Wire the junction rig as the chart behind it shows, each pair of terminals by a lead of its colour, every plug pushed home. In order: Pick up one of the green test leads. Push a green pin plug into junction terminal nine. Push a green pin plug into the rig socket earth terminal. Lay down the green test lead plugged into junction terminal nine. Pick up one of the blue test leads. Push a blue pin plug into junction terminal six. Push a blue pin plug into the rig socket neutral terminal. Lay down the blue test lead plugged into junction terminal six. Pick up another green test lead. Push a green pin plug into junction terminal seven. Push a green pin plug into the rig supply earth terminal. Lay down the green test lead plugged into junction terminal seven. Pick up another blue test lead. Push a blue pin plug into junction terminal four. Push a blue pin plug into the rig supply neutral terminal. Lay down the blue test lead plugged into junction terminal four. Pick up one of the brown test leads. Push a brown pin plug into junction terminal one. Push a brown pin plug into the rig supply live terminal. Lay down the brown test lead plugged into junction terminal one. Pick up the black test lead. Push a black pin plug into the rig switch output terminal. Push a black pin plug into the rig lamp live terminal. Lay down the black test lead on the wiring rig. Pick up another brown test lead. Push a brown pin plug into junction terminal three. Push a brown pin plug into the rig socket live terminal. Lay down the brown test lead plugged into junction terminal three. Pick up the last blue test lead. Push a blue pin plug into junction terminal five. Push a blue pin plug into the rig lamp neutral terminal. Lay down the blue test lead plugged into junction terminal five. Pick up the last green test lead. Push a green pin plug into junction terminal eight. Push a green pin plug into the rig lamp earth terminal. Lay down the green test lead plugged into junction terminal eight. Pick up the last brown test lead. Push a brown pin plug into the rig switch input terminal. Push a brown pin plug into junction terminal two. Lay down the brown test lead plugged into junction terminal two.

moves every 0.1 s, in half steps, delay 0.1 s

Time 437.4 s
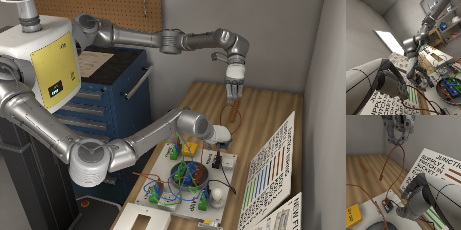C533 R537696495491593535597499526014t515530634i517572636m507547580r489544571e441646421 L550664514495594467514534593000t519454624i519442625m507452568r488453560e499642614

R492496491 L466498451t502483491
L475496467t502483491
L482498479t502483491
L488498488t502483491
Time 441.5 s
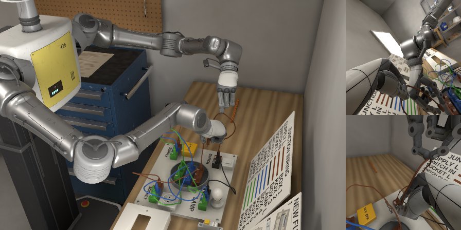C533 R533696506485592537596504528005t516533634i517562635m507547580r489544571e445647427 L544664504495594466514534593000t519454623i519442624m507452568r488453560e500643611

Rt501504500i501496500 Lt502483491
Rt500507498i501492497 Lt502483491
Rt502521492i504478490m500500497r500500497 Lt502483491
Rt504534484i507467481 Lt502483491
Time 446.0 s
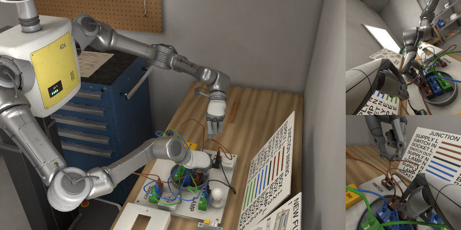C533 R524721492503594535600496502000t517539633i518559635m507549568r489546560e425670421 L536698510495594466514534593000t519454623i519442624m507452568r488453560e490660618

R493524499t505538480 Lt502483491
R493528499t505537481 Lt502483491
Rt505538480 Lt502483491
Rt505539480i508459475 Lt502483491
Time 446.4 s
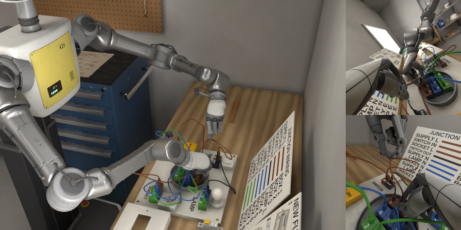C533 R524723492503594535600496502000t517539633i518560635m507549567r489546560e425671422 L536698510495594466514534593000t519454623i519442624m507452568r488453560e490660618

Rt505539480 Lt502483491
Rt505539480 Lt502483491
Rt504536482i507462478 Lt502483491
R496510500t503528488i506469485m499500500r500501499 Lt502483491
R497502499t502521493i504476490 Lt502483491
R498498501t501515495i503482493 Lt502483491
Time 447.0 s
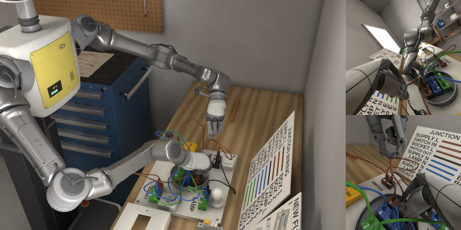C533 R524723492503594535600496502000t517539633i517560636m507549567r489547560e425670422 L536698510495594466514534593000t519454623i519442624m507452568r488453560e490660618

R497496499500500500500t501513497i502485495 Lt502483491
R497494499t501511497i502488496m501500500 Lt502483491
R497494499t501509498i501490497 Lt502483491
R497494499t501508498i502491497m500500501r500499501 Lt502483491
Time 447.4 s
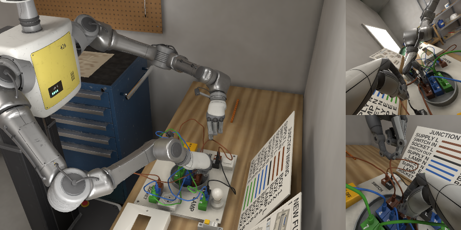C533 R524722492503594535600497502001t516536635i517560636m507549567r489547559e425670422 L536698510495594466514534593000t519454623i519442624m507452568r488453560e490660618

Rt501507498i502492497m500499502r500499502 Lt502483491
Rt501507498i501492498m500499503r500499503 Lt502483491
Ri501493498m500499503r500499503 Lt502483491
Rt500505499i500495499r500499501 Lt502483491
Rt500501500i500498499m500500499r500500499 Lt502483491
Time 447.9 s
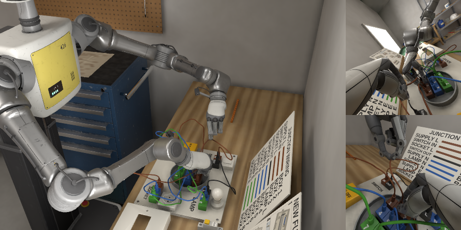C533 R524722492503594535600497502001t516536635i518560636m507548571r489546563e425670421 L536698510495594466514534593000t519454623i519442624m507452568r488453560e490660618

R497492499t500499500i500500499r500501498 L497502499t502483491
R497484493i501500500 L497520499t502483491
R497472484t500499500i501501500 L496536500t502483491
R498450475i500501500 L496540500t502483491
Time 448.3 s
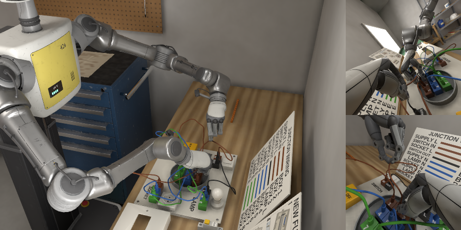C533 R524719491503594535600496501003t516535635i518561636m507548569r489547561e425668420 L536702510495594466514534593000t519454623i519442624m507452568r488453560e489662617

R497430473t499497500i499505500m500500502r500499502e511448465 L497530499t502483491
R498418475501498502500t499495499i498508499m500498504r500498505e515438463 L498516501t502483491
R496412480502498504500t499493499i499509499m500499507r500499506 L497504499t502483491
R493406488t499496500m500500505r500499506 Lt502483491
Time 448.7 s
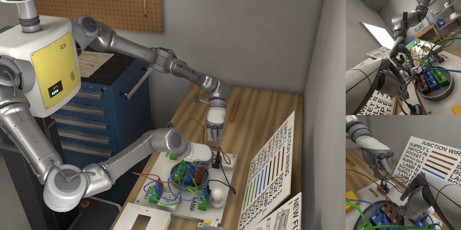C533 R524703486502593536600497502011t515530634i517568635m507546574r489545566e426658412 L536706510495594466514534593000t519454623i519442624m507452568r488453560e488664616

R491410493500500504500t500499500m500500503r500499505 Lt502483491
R490418496t500501500m500500502 Lt502483491
R489430500501498502500m499500502r500499502 Lt502483491
R492450501501498502500t500501500m499500502 Lt502483491
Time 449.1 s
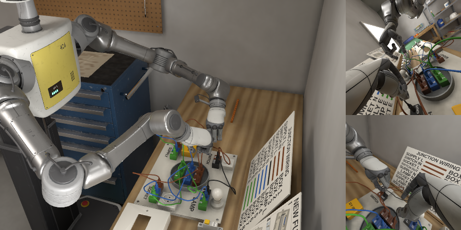C533 R522686485500593536600499502014t515529634i517572635m507546577r489544571e428648408 L536706510495594466514534593000t519454623i519442624m507452568r488453560e488664616

R494470502i499500500m500500502 Lt502483491
R496486502m500501502 Lt502483491
Rm500501502 Lt502483491
R497498499 Lt502483491
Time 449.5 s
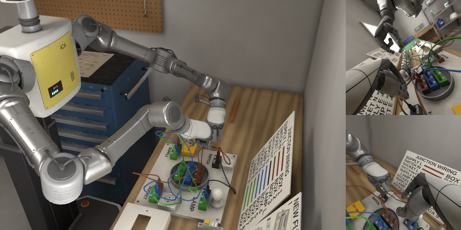C533 R522683485499593536600500503014t515530634i516572635m507547580r489543571e429646408 L536706510495594466514534593000t519454623i519442624m507452568r488453560e488664616

Lt502483491
R497496497t500498500i500502500 Lt502484492i503515491
R493490494t499494500i500506500 Lt499496501i500504500m500500502r501501503
R491480489t499491500i500509500 Lt495520509i498481509m500501507r501501505
R488468481t499491500i500509500 L496496500t493535510i497468510m500503508r501503508
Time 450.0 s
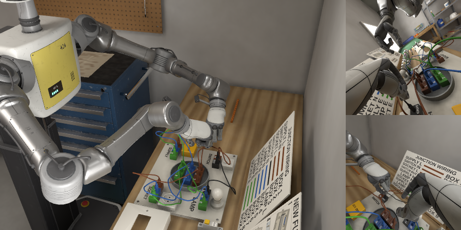C533 R521681484499593536600500503019t514526634i516576635m507547580r489543571e428644407 L536706510495594466514534593000t519454625i519442626m507452569r489454562e488664616

R485460476e491466480 L496494500t494534507i498468507m500501509r500501506
R482458473 L497490499t496521501i499481502m500499506r500501505
R482458473 L497488497t499510499r500501503
R484460472 L495484498t500504499
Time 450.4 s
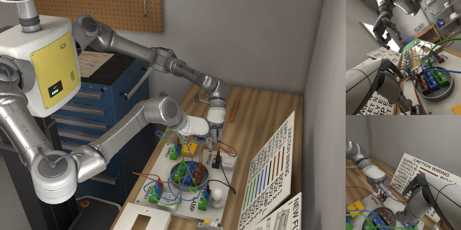C533 R519674479500593536600499503030t513519634i516583635m507547580r489543571e425638402 L536705510495594466514534593044t512490634i516407635m507453579r489456570e488663616

R485458474 L495480498
R485458474 L495474498
R484462477 L494470496
R488472483 L493466494
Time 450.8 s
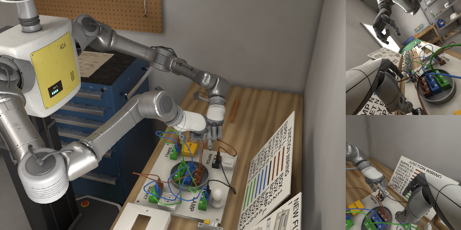C533 R516666474499593536600500503030t513519634i516583635m507547580r489543571e422632398 L535701509495594466514534593047t512493633i516406635m507453580r490457571e489662617

R493482490 L493466494
R494492496 L493464494
L491464495
L491462495
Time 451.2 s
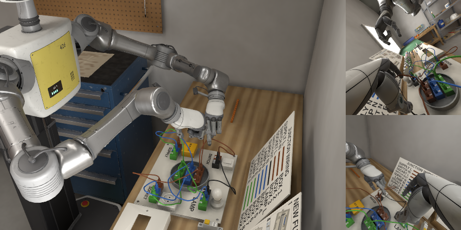C533 R515663472499593536600500503030t513519634i516583635m507547580r489543571e421631397 L534694508496594466514534593048t512493633i516406635m507453580r490457571e490659618

R498498501 L491464495
L495470498
L498472501
L501464506
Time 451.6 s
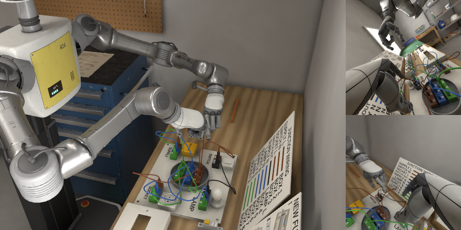C533 R515662472499593536600500503030t513519634i516583635m507547580r489543571e421631397 L533688507496594466514534593048t512493633i516406635m507453580r490457571e491656618

L502450514
L503440533e508464523
L507440553
L513448571
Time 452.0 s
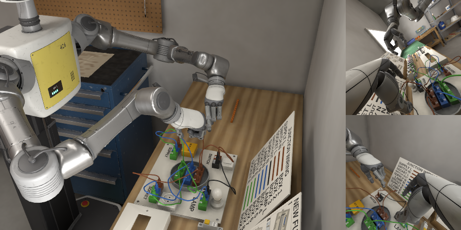C533 R515663472499593536600500503030t513519634i516583635m507547580r489543571e421631397 L534678512496594466514534593048t512493633i516406635m507453580r490457571e492650624

L517460580
L517468582
L515472576
L511480556
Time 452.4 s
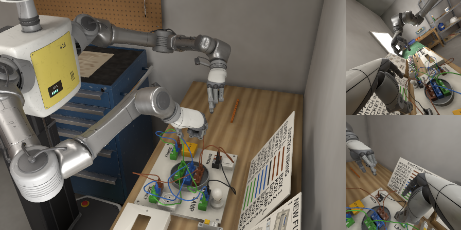C533 R515662472499593536600500503030t513519634i516583635m507547580r489543571e421631397 L538670528496594466514534593048t512493633i516406635m507453580r490457571e489645634

L507488536
L502494514
hold
hold
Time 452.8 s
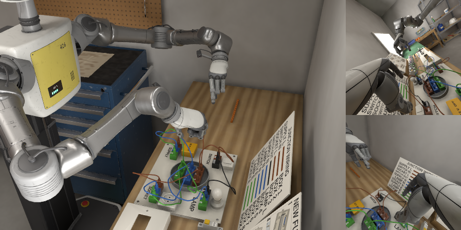C533 R515663472499593536600500503030t513519634i516583635m507547580r489543571e421631397 L540668535495594466514534593048t512493633i516406635m507453580r490457571e488644636

hold
hold
hold
hold
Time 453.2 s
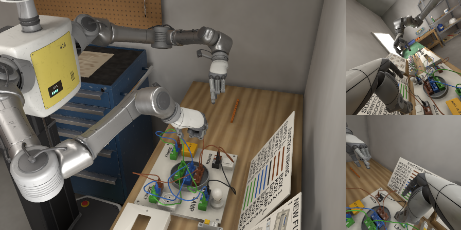C533 R515663472499593536600500503030t513519634i516583635m507547580r489543571e421631397 L540668535495594466514534593048t512493633i516406635m507453580r490457571e488644636

hold
hold
hold
hold
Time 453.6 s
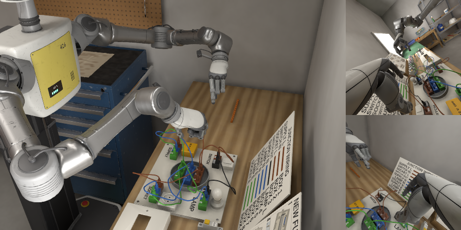C533 R515663472499593536600500503030t513519634i516583635m507547580r489543571e421631397 L540668535495594466514534593048t512493633i516406635m507453580r490457571e488644636

done
